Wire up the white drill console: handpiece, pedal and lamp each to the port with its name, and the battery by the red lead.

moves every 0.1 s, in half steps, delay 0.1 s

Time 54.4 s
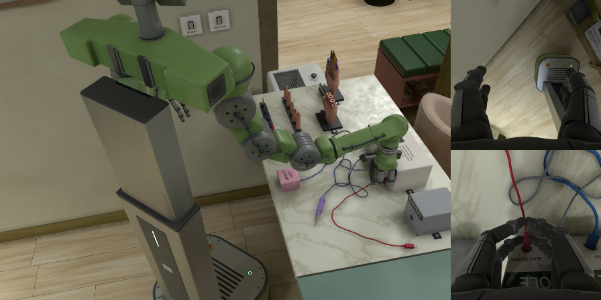C544 R609794495495600500489500599006t518487646i518510645m482515646r482486646e536735481 L415781607500600500579500438126t518574647i518426647m482426647r482574647e409737532

Rm500506500r500494500
Rm500501500r500499500
R496496498
R482478497i500501500
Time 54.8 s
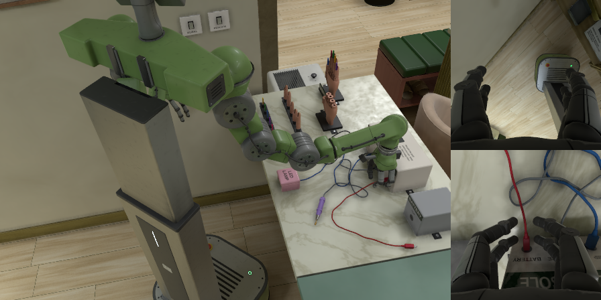C544 R609794495495600500489500599025t518479647i518520647m482522646r482478646e536735481 L415781607500600500579500438126t518574647i518426647m482426647r482574647e409737532

R469460488
R471458456500504500500
R483468419500508500500
R500484396500512500500
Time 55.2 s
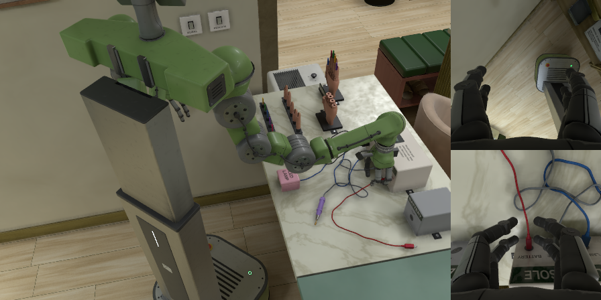C544 R605788492496600500490500600025t518479647i518521647m482521646r482479646e532736479 L415781607500600500579500438126t518574647i518426647m482426647r482574647e409737532

R510496389500512500500
R516502389500512500500
R514504389500512498500
R514502391500512498500
